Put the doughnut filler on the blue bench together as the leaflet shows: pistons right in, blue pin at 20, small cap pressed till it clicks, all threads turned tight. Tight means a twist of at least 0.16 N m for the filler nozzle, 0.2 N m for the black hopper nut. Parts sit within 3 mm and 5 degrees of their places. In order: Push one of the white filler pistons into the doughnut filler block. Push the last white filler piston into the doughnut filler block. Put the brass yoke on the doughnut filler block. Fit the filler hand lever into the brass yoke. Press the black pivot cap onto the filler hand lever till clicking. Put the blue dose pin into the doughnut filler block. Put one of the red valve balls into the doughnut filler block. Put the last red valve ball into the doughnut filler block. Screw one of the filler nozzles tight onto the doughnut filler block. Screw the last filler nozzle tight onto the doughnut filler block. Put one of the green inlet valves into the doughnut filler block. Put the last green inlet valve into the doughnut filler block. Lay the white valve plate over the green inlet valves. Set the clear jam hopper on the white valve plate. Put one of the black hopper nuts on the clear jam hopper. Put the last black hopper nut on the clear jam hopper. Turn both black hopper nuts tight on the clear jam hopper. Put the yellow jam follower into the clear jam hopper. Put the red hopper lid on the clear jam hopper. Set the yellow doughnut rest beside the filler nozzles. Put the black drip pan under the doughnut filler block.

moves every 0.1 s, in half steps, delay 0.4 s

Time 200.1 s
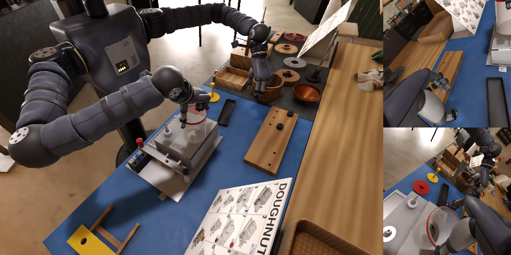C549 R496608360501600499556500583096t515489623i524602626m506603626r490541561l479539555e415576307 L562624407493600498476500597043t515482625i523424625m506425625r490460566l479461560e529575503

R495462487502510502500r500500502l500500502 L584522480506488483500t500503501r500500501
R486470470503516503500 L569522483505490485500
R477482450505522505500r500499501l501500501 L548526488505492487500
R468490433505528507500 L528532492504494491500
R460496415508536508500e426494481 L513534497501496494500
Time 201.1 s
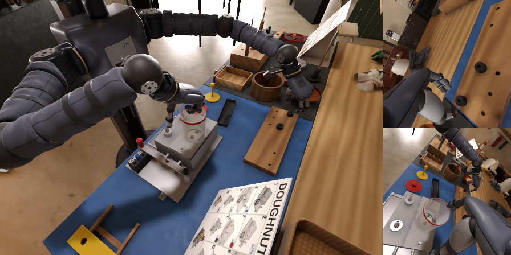C549 R489596345496600505576500565096t516490624i524603625m506603626r490540566l479539559e402570303 L605638398521597510456500590038t515480625i523427625m506427625r490460566l479461559e534581475

R456550404513546505500
R461560417512542503500
R467560435510536500500
R475552449506528499500
R482540463504520501500 L500502500
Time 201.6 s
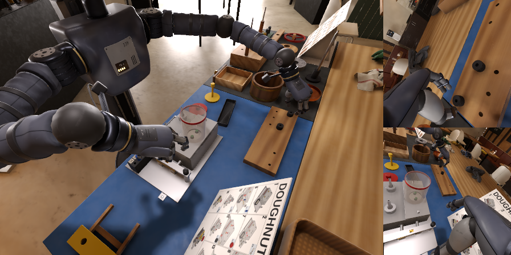C549 R475600315496598521598499522096t516490624i524603625m506603626r490540566l479539559e377573301 L605640398521597510456500590038t515480625i523427625m506427625r490460566l479461559e534581474

R487528475504512501500
R495514487502506500500
hold
L500500502
hold
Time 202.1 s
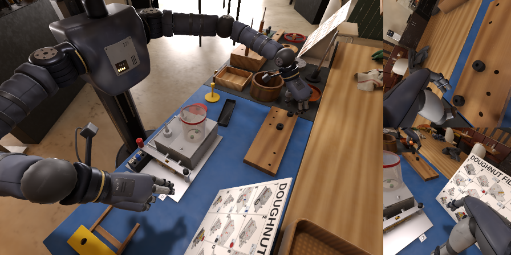C549 R467614298503595530600500491096t516490624i524603625m506603626r490540566l479539559e365577303 L605640398521597510455500590038t515480625i523427625m506427625r490460566l479461559e534581474

hold
hold
L500510502
L500520502
L500524502
R500500500 L500522500500498498500
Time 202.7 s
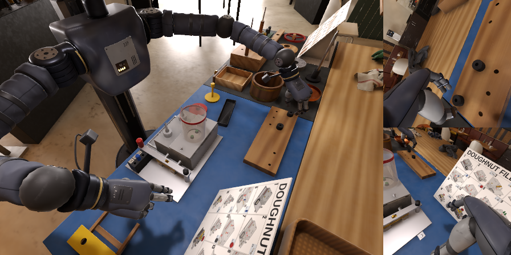C549 R466616296503595531599500488096t516490624i524603625m506603626r490540566l479539559e364578304 L605641398521597510456500590038t515480625i523427625m506427625r490460566l479460559e534581475

L500520500
L500516500
hold
Lt500494500i500504500m500504500
L500500500t500487500i500512500m500511500
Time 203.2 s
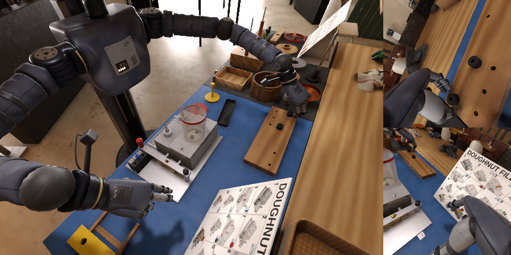C549 R466616296503595531599500488096t516490624i524603625m506603626r490540566l479539559e364578304 L605646398522597511455500589038t515480625i523427625m506427625r490460566l479461559e534583474

Lt500487500i500512500m500512500
Lt500498500i500501500m500501500
Lt501493498i500502499m500500499r500500499l500500499
L500502500t502486495i499505498m500503498r500500497l500500497
Lt502484494i499508497m500507497
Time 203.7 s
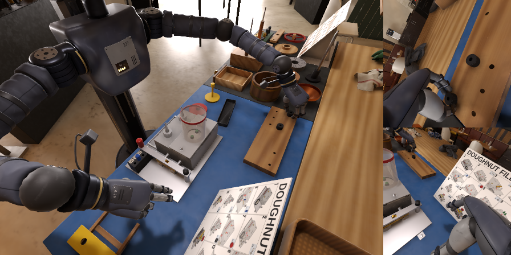C549 R466616296503595531599500488096t516490624i524603625m506603626r490540566l479539559e364578304 L605648398522597511455500589022t515471625i523434626m506434625r490460566l479461559e534584474

L498498500t501486495i499509497r500500497l501499497
L498494500t501486496i499511497m500508497r500500497
L500484500r500500497l501499498
L500472498t502488497i498509498m500506498r500500497l500500498
L498460489t502489497i499506498m499504499l500500498
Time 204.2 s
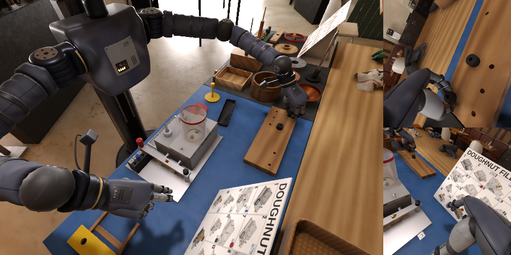C549 R466616296503595531599500488096t516490624i524603625m506603626r490540566l479539559e364578304 L605648398522597511455500589018t515468624i524434625m506435624r490460563l478460557e534584474

L496452474r500499497l500500498
L493448449l500499498
L489446430m500504499r500499498e502472437
L483450420e494470435
L473454420e494476435
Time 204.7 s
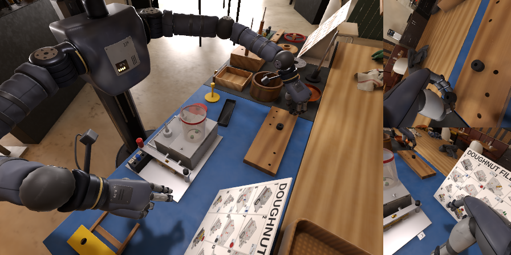C549 R466616296503595531599500488096t516490624i524603625m506603626r490540566l479539559e364578304 L604641396522597511455500589018t515469624i524436625m506436624r490460559l479459553e534582474

L452462423r499499499l500500499e495478452
L433470425e493476468
L414476427500502500500
L399482428
L390488432i498507498r500499500
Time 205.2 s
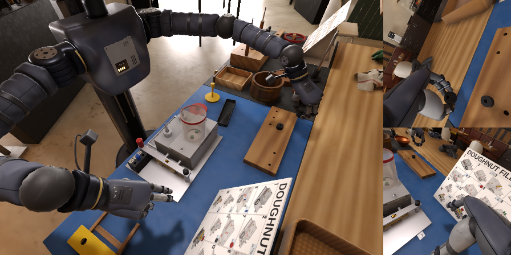C549 R466616296503595531599500488096t516490624i524603625m506603626r490540566l479539559e364578304 L599627376522597511455500589018t515469624i524436625m506436625r490459557l478458551e533575459

L389492438t502486496i498508498m500505498e491478467
L386496442t503485496i498509498m500506498
L384496443t503484495
L383500447i499510497m500506497
L382498449t502485495e478490450
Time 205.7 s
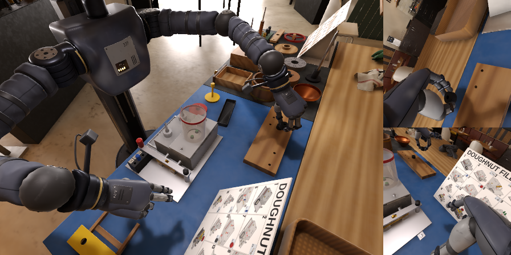C549 R466616296503595531599500488096t516490624i524603625m506603626r490540566l479539559e364578304 L573622357522597511455500590018t515469624i524436625m506436625r490458556l478458551e532570451

L382498451e473482447
L381498455
L377496462
L376494468500500502500
L382492479
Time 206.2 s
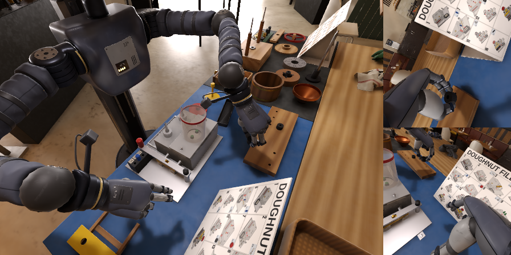C549 R466616296503595531599500488096t516490624i524603625m506603626r490540566l479539559e364578304 L540621341522597510455500589018t516469624i524436625m506437624r490457556l478458551e527566440

L391492494e470482462
L405490513
L419490531
L430490539
L438494539
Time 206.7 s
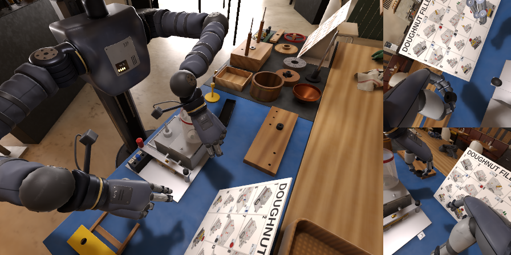C549 R466616296503595531599500488096t516490624i524603625m506603626r490540566l479539559e364578304 L507620333521597510455500589018t516469624i524436625m506437624r490457556l478458551e518564425

L455508529
L474524517e495506493
L490532506e495508493
L498530502
L500518502
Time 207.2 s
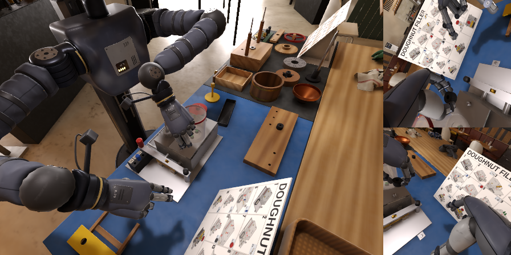C549 R466616296503595531599500488096t516490624i524603625m506603626r490540566l479539559e364578304 L486618341521597510455501590018t516469624i524436625m506437624r490457556l478458551e515560422

hold
hold
L502500502500500502500
L503504503497500503500
L503512503t501484495m500505499
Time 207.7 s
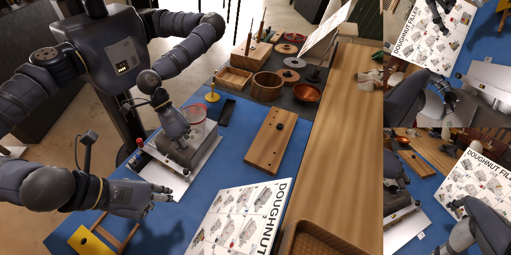C549 R466616296503595531599500488096t516490624i524603625m506603626r490540566l479539559e364578304 L484625343521597510455500589018t516469624i524436625m506437624r490457556l478458551e515562421

L502518502
L500520502
L500518500500504500500
L500510500500522500500
L502502502500540500500
L502500502500550500500e527496537
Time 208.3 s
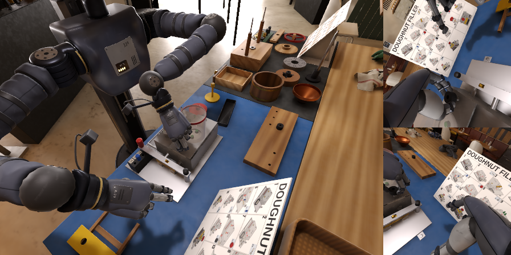C549 R466616296503595531599500488096t516490624i524603625m506603626r490540566l479539559e364578304 L485627343520598509455501589018t515468624i524436625m506436625r490457556l478458551e516564422

L502500502500552500500
L502500500500550500500
L502500500500550502500
R500500500 L503500503500552502500
L504500501500548500500e513492525
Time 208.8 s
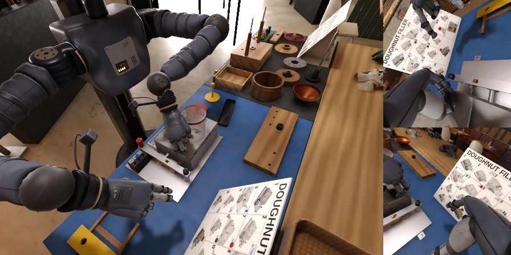C549 R466616296503595531599500488096t516490624i524603625m506603626r490540566l479539559e364578304 L484629343522598504480500598018t515469624i524436625m506437625r490457556l478458551e520565427

Re498492500 L502500500500530500500
hold
hold
hold
Lt500492498i499505499m500502499
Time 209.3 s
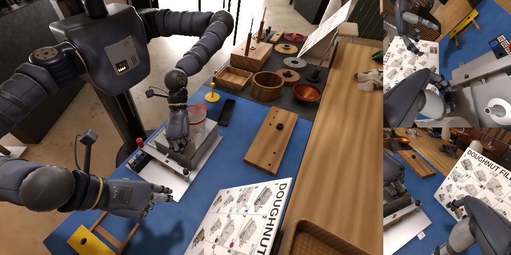C549 R466616296503595531599500488096t516490624i524603625m506603626r490540566l479539559e364578304 L485629343521598494527500596017t515469624i524436625m506437625r490457556l478458551e525565435

L502498500t500501500i500501500m500501500
Lt500502500i500499500m500498500
Lt500502500i500497500m500497500
Lt500503500i500496500m500496500
L500498500t499507500i500494500m500494500r500501502l500501501
L500490500t499508500i500496500m500495500r500501504l501502505
L500482502t499508500m500496500l500501504
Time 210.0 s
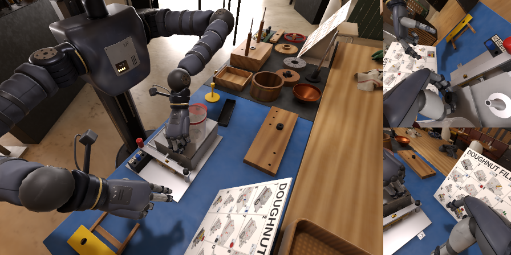C549 R466616296503595531599500488096t516490624i524603625m506603626r490540566l479539559e364577304 L485629343521598493531500595021t516471624i524434625m506436625r490457556l478458551e525564436

L502478502t499506500r500501506l501502504
L502476500l501501504
L502474498500498502500r500501504l501500504
L503474497502496502500t498503499i499498500m500498500r500500502
L505482489502494502500r500500502
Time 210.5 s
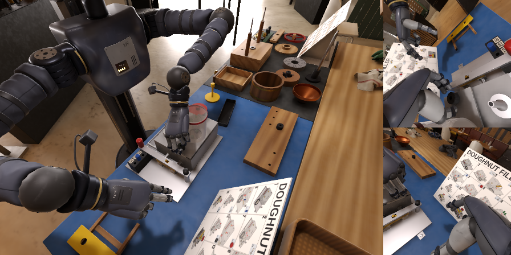C549 R466616296503595531599500488096t516490624i524603625m506603626r490540566l479539559e364577304 L485627343521598493531500595035t516479624i524428625m506429625r490458560l478460555e525563436

L509492477499494504500i500499500m500499500l500500501
L514500466501492504500t499501500
L516504458501490504500t500499501
L522508450501488506500t501497501
L532510448501486506500e482512469
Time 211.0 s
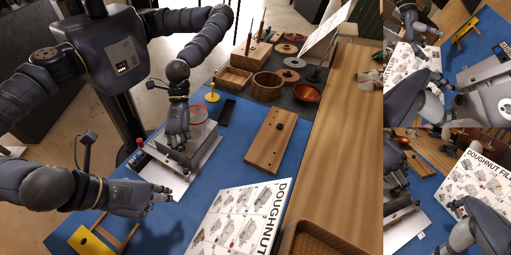C549 R466616296503595531599500488096t516490624i524603625m506603626r490540566l479539559e364577304 L486621341520598494528500596041t514482624i523427625m506427625r490459566l479461559e524560435

L554510461501484506500e490512481
L575508478500480508500e502514500
L597506495500474510500
L616504512499470512500
L626504524499468514500
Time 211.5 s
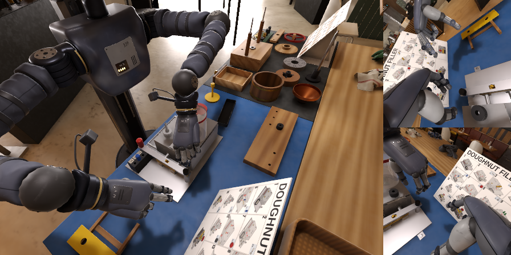C549 R466616296503595531599500488096t516490624i524603625m506603626r490540566l479539559e364577304 L493623329515599498517500599039t515480625i524427625m506427625r490459566l479461560e520563428

L628502531499466514500
L625502536497466514500e522512540
L624500540496466516500e519510535
L626500543495464515500e516508530
L625502545495464513500
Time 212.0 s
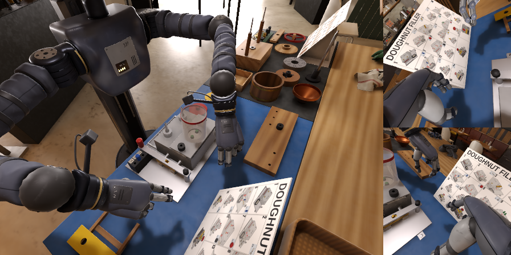C549 R466616296503595531599500488096t516490624i524603625m506603626r490540566l479539559e364577304 L522624330503600500490500599038t515480625i524427625m506427625r490459566l479461560e524568433

L622500548493464513500
L620502552493464513500
L619504555493466513500
L614506558492468510500
L599508561492470508500e505506513
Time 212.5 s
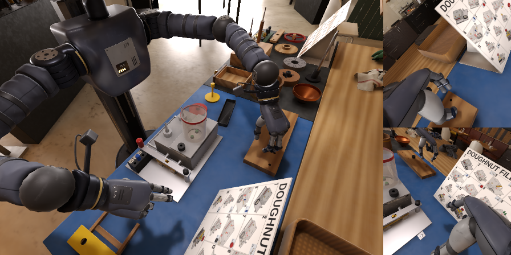C549 R466616296503595531599500488096t516490624i524603625m506603626r490540566l479539559e364577304 L556625342489599495457500590038t515480625i524427625m506427625r490459566l479461560e528572442

L580510565492474508500
L551510567492478506500
L522516566495480505500
L499520569495482503500
L482528570495484503500
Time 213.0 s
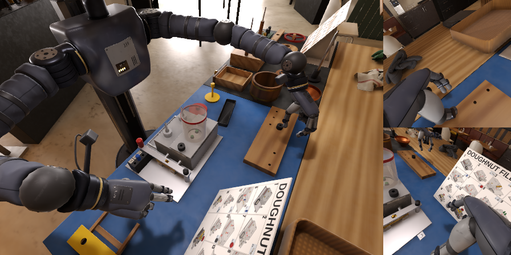C549 R466616296503595531599500488096t516490624i524603625m506603626r490540566l479539559e364577304 L586626358481597483431500573038t515480625i524427625m506427625r490459566l479461560e530576447

L479534555495486505500
L484540535495488505500
L492542517497492503500
L499538504e498510502
L500520498
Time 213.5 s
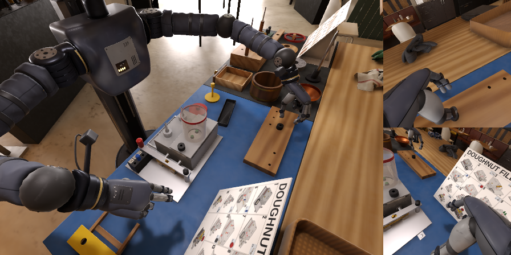C549 R466616296503595531599500488096t516490624i524603625m506603626r490540566l479539559e364577304 L589632376481595474420500559038t515480625i524427625m506427625r490459566l479461560e534578468

L498506500
hold
hold
L502510500
L504520501
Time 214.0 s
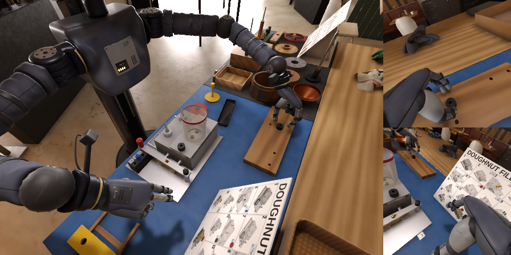C549 R466616296503595531599500488096t516490624i524603625m506603626r490540566l479539559e364576304 L587641379481594471417500555038t515480625i524427625m506427625r490459566l479461560e534581474

L502524502500498498500
L502522502
L500520500500500500500
L500516500
L500508500
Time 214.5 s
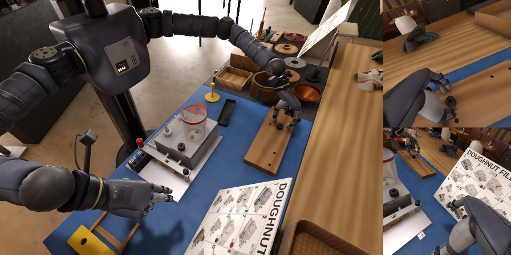C549 R466616296503595531599500488096t516490624i524603625m506603626r490540566l479539559e364576304 L588644379481594471417500555038t515480625i524427625m506427625r490459566l479461560e534582473

Lt500496500i500505500m500504500
L500500500t500488500i500512500m500512500
Lt500488500i500513500m500512500
Lt500498500i500502500m500501500
Lt501493498i499502499m500502499r500500499l500500499
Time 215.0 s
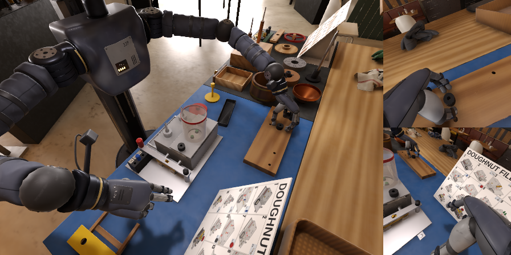C549 R466616296503595531599500488096t516490624i524603625m506603626r490540566l479539559e364576304 L588648380481594471416500555038t515480625i524427625m506427625r490459566l479461560e534585473

Lt501486495i499505497m500505497r500500497l501500497
Lt501486496i499507498
Lt501491497i499506498r500500497l501499497
L500494500i499505499r500500497
L500484500l500500498
